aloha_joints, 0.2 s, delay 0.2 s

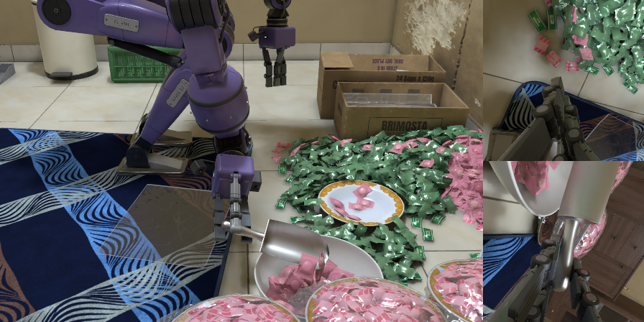R joints 35 63 -63 77 -3 -91 69, 261 -645 173, 4 -95 -31, 18 -30 94, 19. L joints 132 30 -147 124 18 -39 -163, 387 36 244, 1 -16 -99, 55 -82 14, 0. Torso joints 18. Camera 276 -1444 745, 0 88 -47, 100 0 0
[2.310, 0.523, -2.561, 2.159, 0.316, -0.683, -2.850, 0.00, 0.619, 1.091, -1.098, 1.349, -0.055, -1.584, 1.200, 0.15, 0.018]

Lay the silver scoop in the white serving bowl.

[2.199, 0.664, -2.522, 2.201, 0.278, -0.811, -2.733, 0.00, 0.641, 1.025, -1.103, 1.236, -0.078, -1.542, 1.211, 0.00, 0.020]
